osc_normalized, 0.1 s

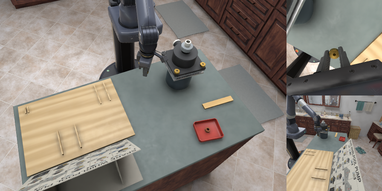R 496 -62 986, 0 -1 -100, 84 -55 0, 24. Base. Camera 1113 -318 1782, -51 21 -83, 33 94 3

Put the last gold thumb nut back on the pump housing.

[-0.009, 0.036, 0.082, -0.006, -0.001, 0.316, 0.99, 0.000, 0.000, 0.000]
